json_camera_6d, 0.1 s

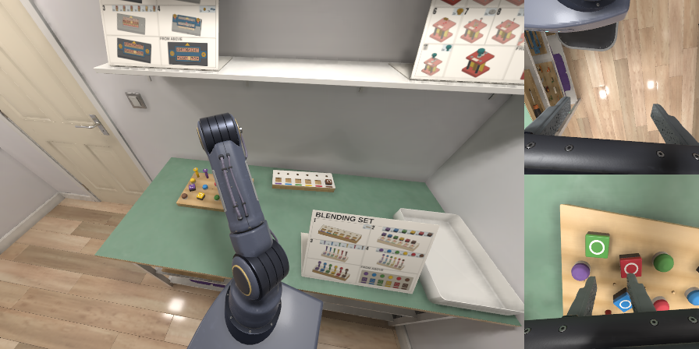R -160 85 917, -1 58 81, -99 8 -7, 41. L -365 457 248, 0 70 72, -39 66 -64, 110. Base. Head -67 46. Camera 1606, 0 -70 -72
{"right": {"position": [-0.160, 0.085, 0.917], "rotation": [0.103, 0.808, -0.580, -0.995, 0.077, -0.069], "gripper": 0.041}, "left": {"position": [-0.365, 0.457, 0.248], "rotation": [0.921, 0.278, -0.273, -0.390, 0.659, -0.643], "gripper": 0.110}, "base": [0.000, 0.000, 0.000], "head": [-1.171, 0.797]}

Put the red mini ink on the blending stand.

{"right": {"position": [-0.189, 0.093, 0.919], "rotation": [0.112, 0.805, -0.583, -0.994, 0.083, -0.077], "gripper": 0.041}, "left": {"position": [-0.365, 0.457, 0.248], "rotation": [0.921, 0.279, -0.272, -0.390, 0.660, -0.643], "gripper": 0.110}, "base": [0.000, 0.000, 0.000], "head": [-1.169, 0.797]}
